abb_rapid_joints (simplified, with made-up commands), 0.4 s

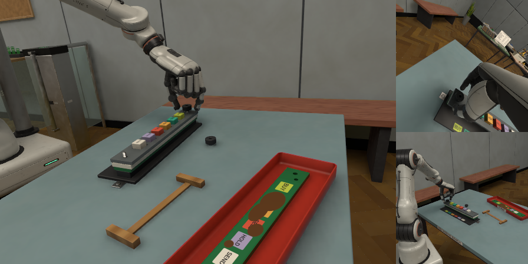R joints -52 13 108 -51 42 57, 483 437 926, 0 0 -100, 98 22 0, 30, tips 21 31 177, 22 102 179, 9 62 99, -14 58 87, -31 57 78. Torso joints 438. Base. Camera 1041 -253 1182, -56 74 -37, 82 57 -9
MoveAbsJ [-52.3,12.5,108.3,-51.1,42.0,57.0], v10, fine, tool0;
g_MoveTo 30.0;
Set_thumb [21.2,30.8,176.6];
Set_index [21.8,101.9,178.6];
Set_middle [8.8,62.2,99.4];
Set_ring [-13.7,57.6,87.4];
Set_little [-30.8,56.9,78.2];
Set_torso [438.1];
Set_base [0.0,0.0,0.0];

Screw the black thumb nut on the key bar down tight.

MoveAbsJ [-52.2,6.4,116.3,-51.7,38.6,58.0], v100, fine, tool0;
g_MoveTo 29.2;
Set_thumb [21.3,31.0,176.6];
Set_index [20.8,101.1,177.6];
Set_middle [8.7,61.7,104.6];
Set_ring [-14.1,57.5,91.8];
Set_little [-30.0,55.7,83.6];
Set_base [-0.1,0.0,0.0];
